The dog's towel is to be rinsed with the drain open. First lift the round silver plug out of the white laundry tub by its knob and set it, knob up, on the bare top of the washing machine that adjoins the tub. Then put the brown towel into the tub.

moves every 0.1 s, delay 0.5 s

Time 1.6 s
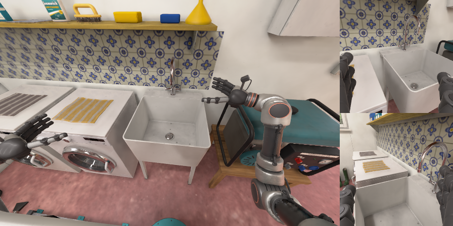C544 R549573364416507553552490585126t500425645i523574647m500574647r477574647e595631273 L380592323554507584584503446126t500576645i523426647m500426647r477426647e396639230

hold
Re516496496
Re539488490
Re553480486
Re555474486
Re552469488
Re548465490
Re543462491
Re538460493
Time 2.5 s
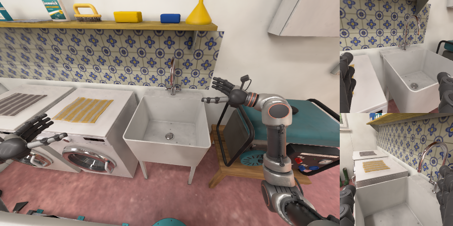C544 R549573364416507553552490585126t500425645i523574647m500574647r477574647e609626270 L380592323554507584584503446126t500576645i523426647m500426647r477426647e396639230

R500500499e534458495
Re529458497
Re524459498
Re519460500
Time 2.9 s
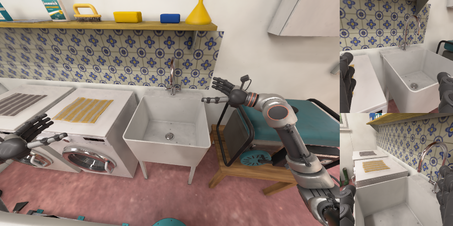C544 R549573364416507553553490584126t500425645i523574647m500574647r477574647e630611265 L380592323554507584584503446126t500576645i523426647m500426647r477426647e396639230

Re516462500
Re512465501
Re509468502
R500500500e507470502
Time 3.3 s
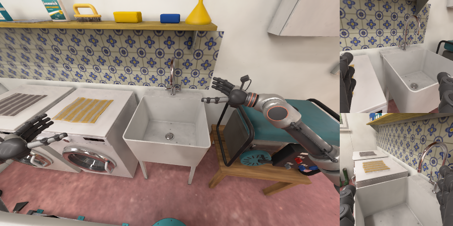C544 R548573364416507553553490584126t500425645i523574647m500574647r477574647e640597264 L380591323554507584584503446126t500576645i523426647m500426647r477426647e396639230

Re504473504
Re503481502
hold
hold
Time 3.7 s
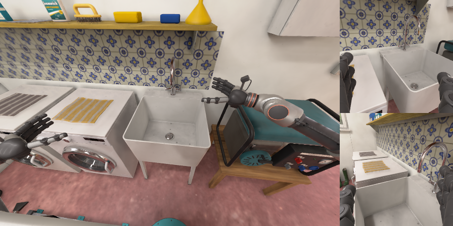C544 R549573364416507553553490584126t500425645i523574647m500574647r477574647e648581263 L380592323554507584584503446126t500576645i523426647m500426647r477426647e396639230

hold
B500501503
R500500500 B500506511
B500512524
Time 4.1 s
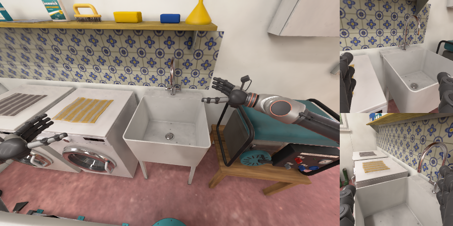C544 R549573364416507553553490584126t500425645i523574647m500574647r477574647e650570264 L380592323554507584584503446126t500576645i523426647m500426647r477426647e396639230

B501519538
B502525550
B503531559
B505534566
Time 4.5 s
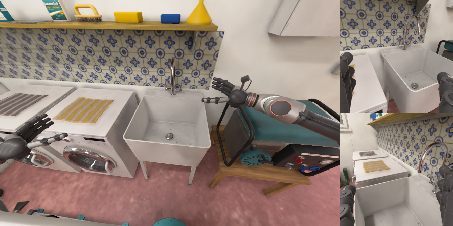C544 R548573364416507553553490585126t500425645i523574647m500574647r477574647e650569264 L380591323554507584584503446126t500576645i523426647m500426647r477426647e396639230

B507536571
B509537573
B511536573
B513533570
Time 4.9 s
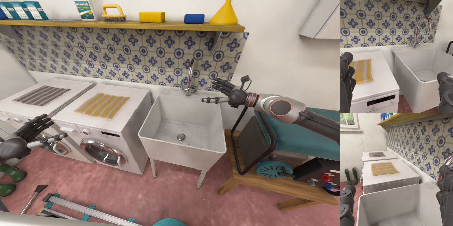C544 R548573364416507553552490585126t500425645i523574647m500574647r477574647e652569260 L380592323554507584584503446126t500576645i523426647m500426647r477426647e398639232

R501500500 B513529564
B512525556
B511520545
B509514533
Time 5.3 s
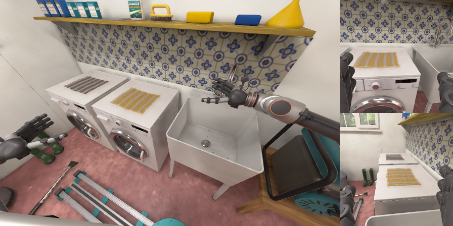C544 R549573364416507553552490585126t500425645i523574647m500574647r477574647e653569259 L380592323554507584584503446126t500576645i523426647m500426647r477426647e398639232

B506508521
hold
hold
hold
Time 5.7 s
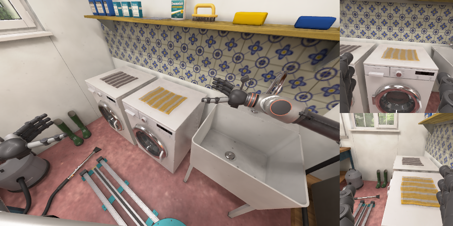C544 R549573364416507553552490585126t500425645i523574647m500574647r477574647e652569261 L380592323554507584584502446126t500576645i523426647m500426647r477426647e398639230

hold
hold
hold
hold
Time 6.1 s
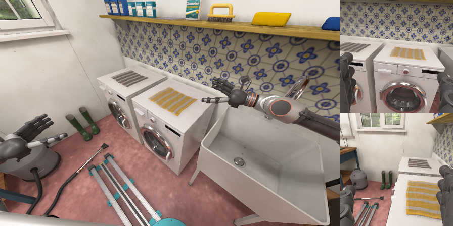C544 R549573364416507553552490585126t500425645i523574647m500574647r477574647e650569264 L380592323554507584584502446126t500576645i523426647m500426647r477426647e396639229

hold
hold
Ri500506498r500506498
Ri500516492r500516492
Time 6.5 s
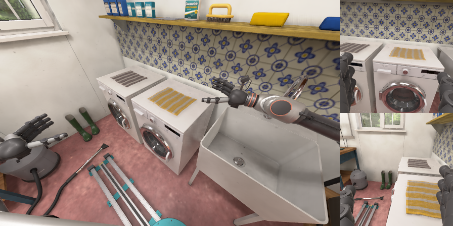C544 R549573364416507553552490585126t500425645i523574647m500574647r477574647e650569264 L380592323554507584584503446126t500576645i523426647m500426647r477426647e396639230

Ri500517491r500517491
Ri500523485r500523485
Ri500517488r500517488
hold
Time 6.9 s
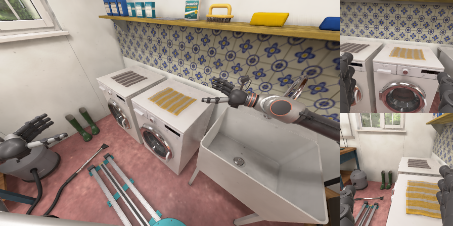C544 R549573364416507553552490585126t500425645i523574647m500574647r477574647e650569264 L380592323554507584584503446126t500576645i523426647m500426647r477426647e396639230

hold
hold
R507507498499501499500t500503500m500497500
R515515496497502499500t500509500m500491500
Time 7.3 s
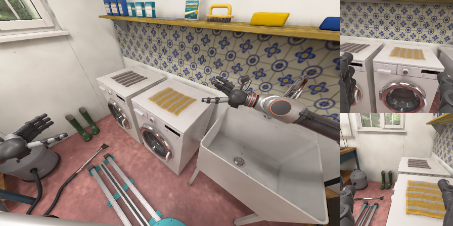C544 R549573364416507553552490585126t500425645i523595635m500574647r477595635e650569264 L380592323554507584584503446126t500576645i523426647m500426647r477426647e396639230

R524523495496503498500t500512500m500488500
R531530494495505497500t500511500m500489500
R535534492493506496500t500509499m500489499
R537535491492506495500t500507500m500489500
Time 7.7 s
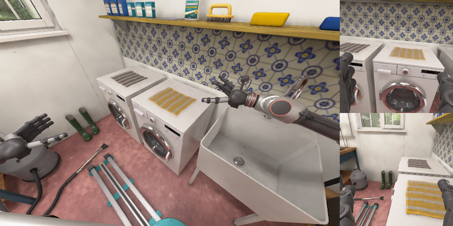C544 R549573364416507553553490584126t500424645i523602630m500574647r477602630e650569264 L380592323554507584584503446126t500576645i523426647m500426647r477426647e396639230

R537536492491507495500t500506500m500489500
R537537492490507495500t500506500m500488500
R537536492490508494500t500507500m500489500
R536537492490508494500t500508500m500489500
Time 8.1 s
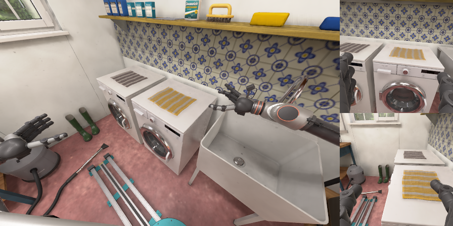C544 R560585361420514558557494582106t500436645i523602630m500561647r477602630e653571257 L380592323554507584584503446126t500576645i523426647m500426647r477426647e396639230

R535537492490508494500t500509500m500488500
R535539493489509494500t500509500m500488500
R534539493489510494500t500509500m500488500
R533540493488510493500t500509500m500495500
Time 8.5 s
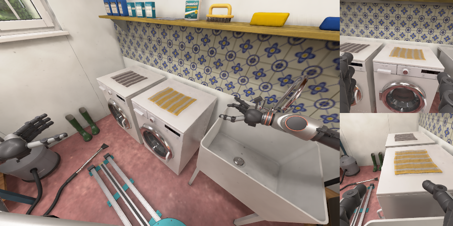C544 R579603357429530563567501574084t500444646i523602630m500546647r477602630e657567244 L380592323554507584584503446126t500576645i523426647m500426647r477426647e396639230

R531541493488509493500t500509500m500495500
R531542494489509493500t500508500m500496500
R530543494489509493500t500511500
R528543495488510493500t500512500e498508506
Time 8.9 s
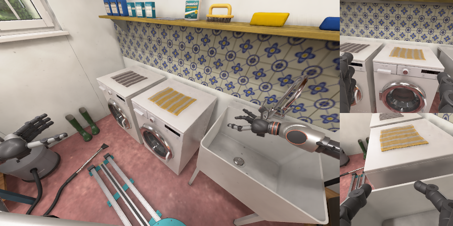C544 R594620354441546566576506564062t500453646i523602630m500532647r477602630e658566239 L380592323554507584584503446126t500576645i523426647m500426647r477426647e396639230

R527544495489510494500t500504499m500493499
R527544495489509494500t500513496i500498502m500479493r500498502
R525545495489509494500t500504499i500500499m500501500r500500499
R524546496489509493500m500506501
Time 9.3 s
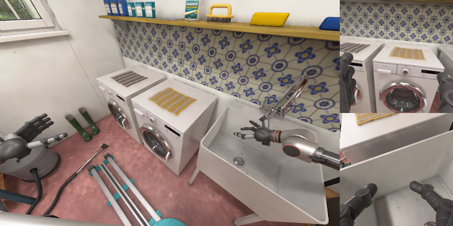C544 R607637351454561564584508554049t500461646i523602630m500528647r477602630e658567238 L380592323554507584584503446126t500576645i523426647m500426647r477426647e396639230

R522547496490509493500
R521547496491508494500i500504496r500504496
R520548496491507495500i500504496r500504496e490520517
R520548497491507495500i500504496r500504496e488522519
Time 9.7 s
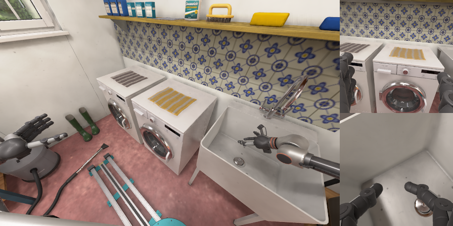C544 R620659348470577557592508538024t500473644i523601631m500515644r477601631e656573242 L380592323554507584584503446126t500576645i523426647m500426647r477426647e396639230

R519547498492507495500e487523518
R517547497493506495500e485524518
R514539497495505496500
R510529497496503497500i500504496r500504496
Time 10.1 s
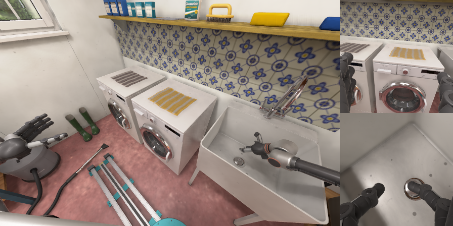C544 R629678347482586548596505527036t500472644i523599632m500526646r477599632e653580247 L380592323554507584584503446126t500576645i523426647m500426647r477426647e396639230

R505516498
R502504500499501499500
hold
Ri500504496r500504496
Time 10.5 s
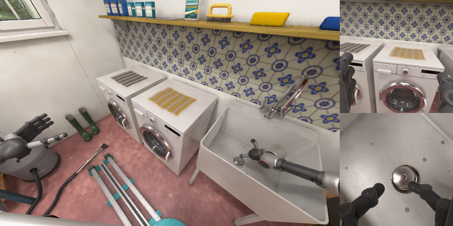C544 R637699345491591539598502518036t500472645i523598633m500526646r477598633e647590255 L380592323554507584584503446126t500576645i523426647m500426647r477426647e396639230

R500502501
R500510504
R501520506i500506494r500506494
R501529508501500500500
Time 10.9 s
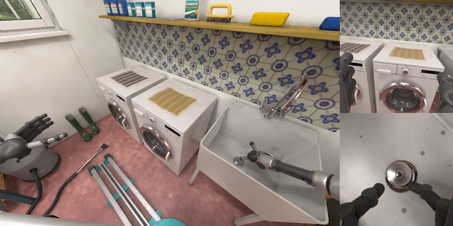C544 R639705345494593537599500515036t500472645i523598633m500526646r477598633e644595258 L380592323554507584584503446126t500576645i523426647m500426647r477426647e396639230

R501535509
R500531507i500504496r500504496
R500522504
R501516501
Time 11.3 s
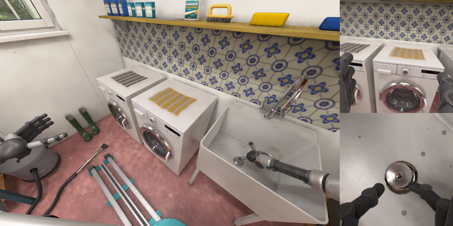C544 R639708346494593537599500515036t500472645i523598633m500526646r477598633e643596259 L380592323554507584584503446126t500576645i523426647m500426647r477426647e396639230

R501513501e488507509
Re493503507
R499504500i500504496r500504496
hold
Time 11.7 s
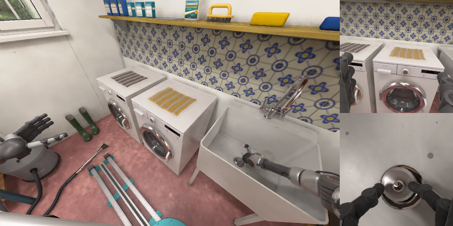C544 R639721349494592538599500516036t500472645i523599632m500526646r477599632e634605266 L380592323554507584584503446126t500576645i523426647m500426647r477426647e396639230

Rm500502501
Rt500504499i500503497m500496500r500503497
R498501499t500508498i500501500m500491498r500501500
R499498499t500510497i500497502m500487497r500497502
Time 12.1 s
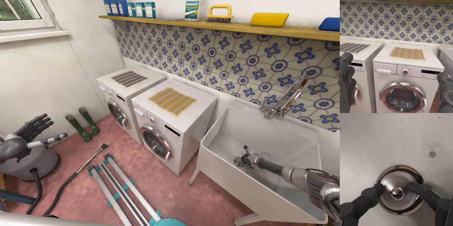C544 R640725350494592538599500515035t500472645i523598633m500524645r477598633e629608270 L380592323554507584584503446126t500576645i523426647m500426647r477426647e396639230

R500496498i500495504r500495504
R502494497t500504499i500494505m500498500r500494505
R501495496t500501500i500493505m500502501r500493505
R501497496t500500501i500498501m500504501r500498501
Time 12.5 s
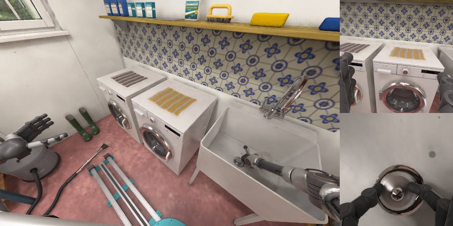C544 R640725349495592538599499515034t500472645i523598633m500524645r477598633e629608270 L380592323554507584584503446126t500576645i523426647m500426647r477426647e396639230

Ri500501499r500501499
Ri500502498m500502501r500502498
Rt500497501i500511492m500505502r500511492
Ri500511491r500511491
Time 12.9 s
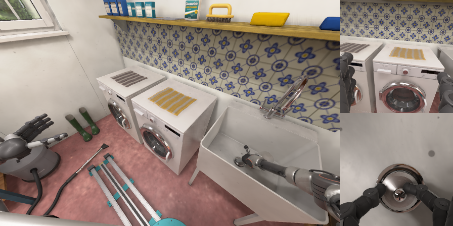C544 R640723348494592538599500515026t500475644i523593637m500518644r477593637e631607269 L380592323554507584584503446126t500576645i523426647m500426647r477426647e396639230

R501500499t500498500
R502500497i500503497r500503497
R503500495i500504497r500504497
R503500495
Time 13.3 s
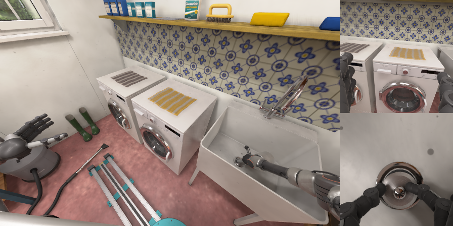C544 R640723348494592538599500515029t500475645i523592637m500522645r477592637e632606267 L380592323554507584584503446126t500576645i523426647m500426647r477426647e396639230

R502500496i500503497r500503497
Ri500501499r500501499
hold
hold
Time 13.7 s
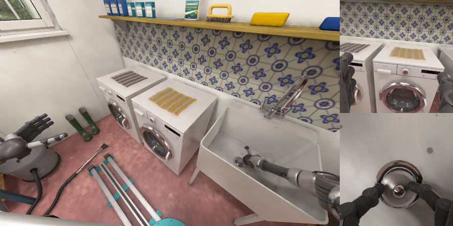C544 R641723346494593537599500515035t500473645i523600631m500526647r477600631e633606267 L380592323554507584584503446126t500576645i523426647m500426647r477426647e396639230

Rt500503500m500497500
Rt500505500m500494500
hold
Rt500505500m500494500
Rt500505500m500494500
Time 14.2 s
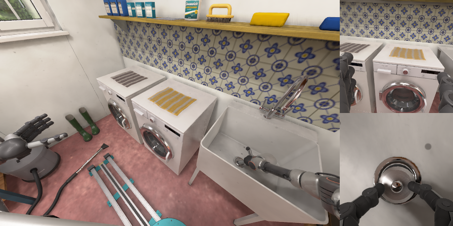C544 R641723345494593538599500515035t500473645i523603629m500526647r477603629e633606266 L380592323554507584584503446126t500576645i523426647m500426647r477426647e396639230

Rt500505500m500494500
Rt500505500m500494500
Rt500505500m500494499
Rt500502499i500499501m500495498r500499501
Rt500508497i500496504m500486494r500496504
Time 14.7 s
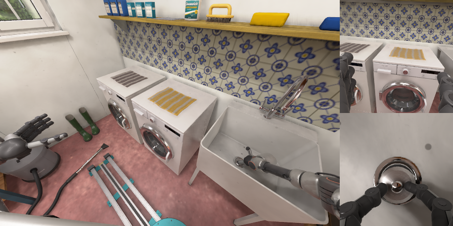C544 R641723345494593538599500515024t500478645i523603629m500519647r477603629e633606266 L380592323554507584584503446126t500576645i523426647m500426647r477426647e396639230

Rt500514494i500494505m500478489r500494505
Rt500516493i500494505m500476488r500494505
Ri500494505r500494505
Ri500494505r500494505
Ri500494505r500494505
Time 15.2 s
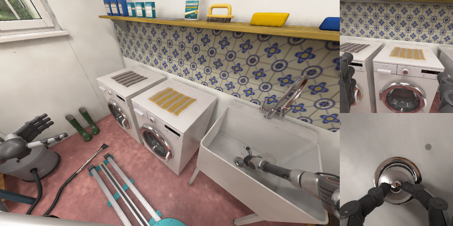C544 R641723345494592538599500515016t500481645i523603629m500515647r477603629e633606266 L380592323554507584584503446126t500576645i523426647m500426647r477426647e396639230

Ri500494504r500494504
hold
R500498500
R498489501i500496503r500496503
